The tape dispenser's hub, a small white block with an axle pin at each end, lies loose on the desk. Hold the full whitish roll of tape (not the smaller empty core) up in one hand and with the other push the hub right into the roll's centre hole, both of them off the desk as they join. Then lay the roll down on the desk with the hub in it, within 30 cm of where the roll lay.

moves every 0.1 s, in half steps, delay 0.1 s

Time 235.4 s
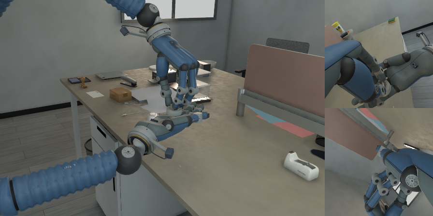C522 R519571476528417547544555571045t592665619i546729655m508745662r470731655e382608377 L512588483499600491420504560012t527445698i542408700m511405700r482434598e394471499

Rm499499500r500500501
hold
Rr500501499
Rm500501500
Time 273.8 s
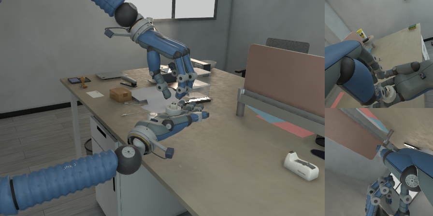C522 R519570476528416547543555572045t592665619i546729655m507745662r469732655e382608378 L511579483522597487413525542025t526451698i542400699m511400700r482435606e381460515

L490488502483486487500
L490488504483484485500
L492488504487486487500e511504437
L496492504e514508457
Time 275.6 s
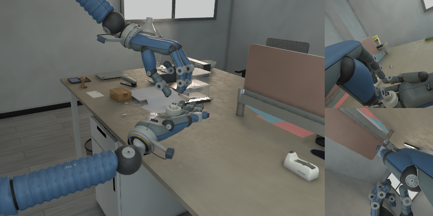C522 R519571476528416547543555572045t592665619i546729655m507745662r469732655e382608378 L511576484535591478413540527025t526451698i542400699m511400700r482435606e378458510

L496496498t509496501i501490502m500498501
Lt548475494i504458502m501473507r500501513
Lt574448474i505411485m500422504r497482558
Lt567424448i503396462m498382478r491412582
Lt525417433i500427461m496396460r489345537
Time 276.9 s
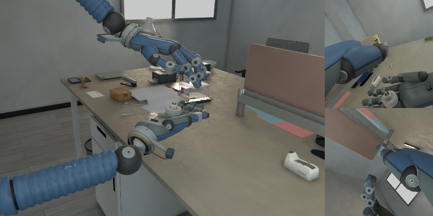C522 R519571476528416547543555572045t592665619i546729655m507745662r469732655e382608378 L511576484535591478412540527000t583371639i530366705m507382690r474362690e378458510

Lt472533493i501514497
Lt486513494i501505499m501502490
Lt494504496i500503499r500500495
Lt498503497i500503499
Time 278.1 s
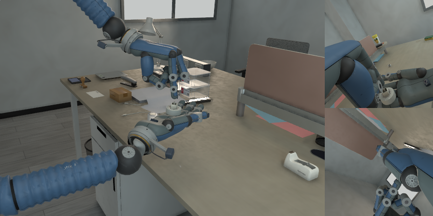C522 R519571476528416547543555572045t592665619i546729655m507745662r469731656e382608378 L511581484535591478413540527000t537430629i532422699m511430620r482436606e381460508

L496498498
hold
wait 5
L500500500
L502504500
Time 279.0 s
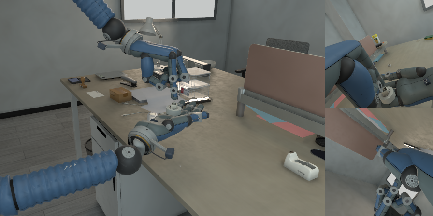C522 R519570476528416547543555572045t592665619i546729655m507745662r469731656e382608378 L511582484535591478413540527000t537430629i532422699m511430620r482436606e381460507

L502508500
L500510500
R496490498500500502500 L498516498
R496484500502500502500 L498522498
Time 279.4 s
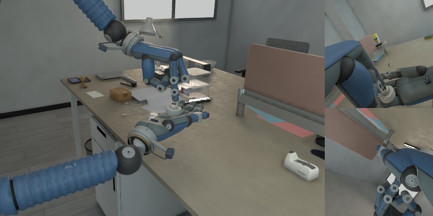C522 R519571476528416547543555572045t592665619i546729655m507745662r469731656e382608378 L512583484535591478413540527000t537430629i532422699m511430620r482436606e382461508

R498482500 L498522496
R498480500502500502500 L498518496
R498482500 L496512498i500503499
hold
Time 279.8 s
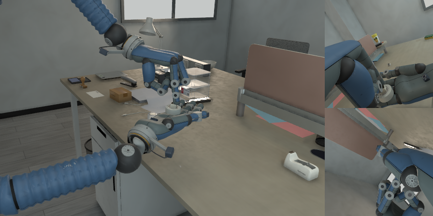C522 R519570476530417547542555572045t592665619i546729655m507745662r469732654e382608377 L513586484536591477413541527000t537429629i532420699m511430620r482436606e385463506

Rm501500501 Li500504499
Li501505498
Rm501498502 Li501506498
Rm500498502r501499502
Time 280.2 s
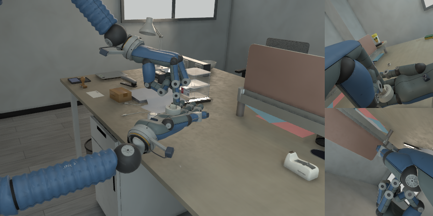C522 R519570477530417547542556572046t592665619i546729655m508747661r469732654e382608377 L513586484536591477413541527000t537429628i531421699m511430620r482436606e385463506

Rm500498502 Li501506498
Rm500499502r501498503
Rr501498502 L494510500i501507498
Rr501499501 Li501507498
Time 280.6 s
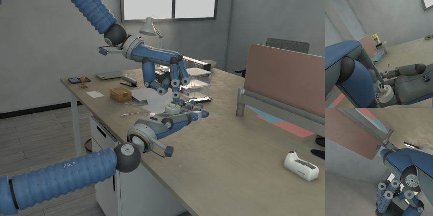C522 R519570477530417547542555572045t592665619i546729655m508745662r469732655e382608377 L513585484536591477413541527000t537429628i531421699m511430620r482436606e384462506

Rm500499501r501499501
Rm500499500r501498502
Li501506498
Rm500499501r501498502
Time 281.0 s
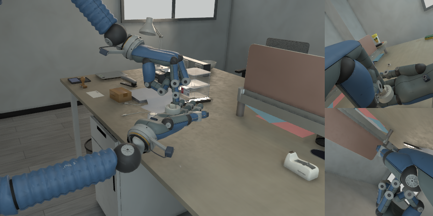C522 R519570477530417547542555572045t592665619i546729655m508744662r469731655e382608377 L513586484536591477413541527000t537429629i531422699m511430620r482436606e385463506

Li501507497
hold
Li501507497
Li501508497
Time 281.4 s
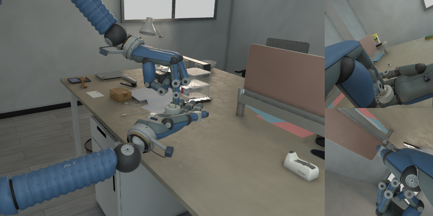C522 R519570477530417547542556572045t592665619i546729655m508744663r469731656e382608377 L513586484536591477413541527000t537429628i532423698m511430620r482436606e385463506

Li501507498
R498488496 L494506498
R498496494500502496500r501500501 L498494496502500502500i501509497
R496500494m500500501 L502480494i501507497
Rm500501500 L506464494
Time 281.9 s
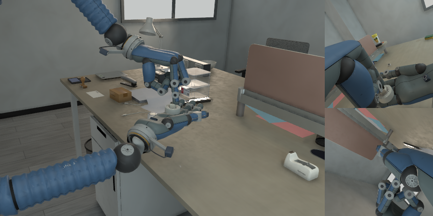C522 R519570476530417547542555572045t592665619i546729655m508744663r469731655e382608377 L513585484536591478413541527000t537430629i532423698m511430620r482436606e385462506

R496500496500500498500 L504450494i501504498
Rm500500499 L504440496i500502500
Rm500499500r499500499 L500442496i500498501e489492525
Rm500500499 L498460496e499500516
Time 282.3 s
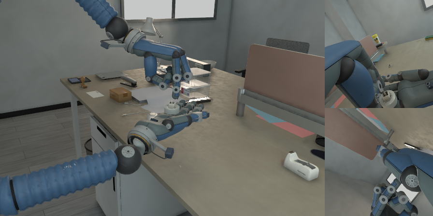C522 R519570476528416547543555572045t592665619i546729655m508745663r470731656e382608378 L514579483535591478412540527000t537429629i533430696m511430620r482436606e381460509

Rr499501499 Li500498501
hold
Li499499500
Li499498500
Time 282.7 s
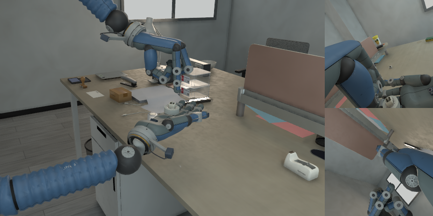C522 R519570476528416547543555572045t592665619i546729655m508745662r469732655e382608378 L514575483535591478412540527000t537429629i532425698m511430620r482436606e379459511

Li500499500
Rr500501499 Li500500501
Li500502500
Rr500501498 Li500499500
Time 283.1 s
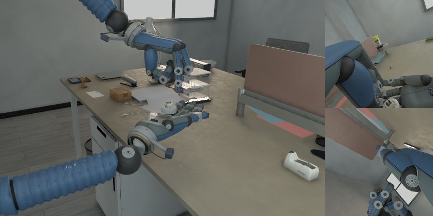C522 R519571476528416547543555571045t592665619i546729655m508745662r469732655e382608378 L514575483535591478413540527000t537429628i532424698m511430620r482436606e379459511

Rr500501498
Rr500499501 Li500501500
Rr500498502
Rr500497503 Li500501500
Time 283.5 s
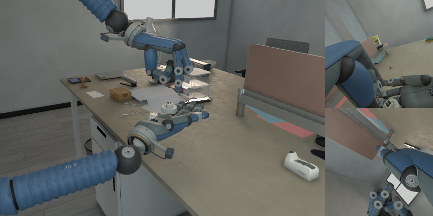C522 R519570476528416547543555571045t592665619i546729655m508745662r469733653e382608378 L514575483535591478413540527000t537429628i532423698m511430620r482436606e379459511

hold
Li500499500
Rr500500501
hold
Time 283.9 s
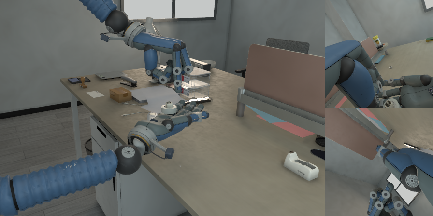C522 R519570476528416547543555572045t592665619i546729655m508745662r469730656e382608378 L514575483535591478413540527000t537430629i532423699m511430620r482436606e379459511

Rr501500500 Li500499500
hold
Rr500501499
hold
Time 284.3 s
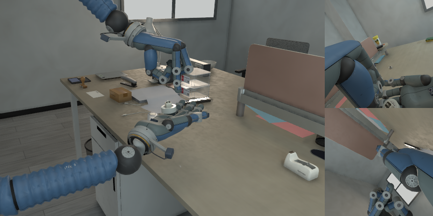C522 R519570476528416547543555572045t592665619i546729655m508745662r470730656e382608378 L514575483535591478413540527000t537430629i532423698m511430620r482436606e379459511

hold
hold
hold
Rr500500499
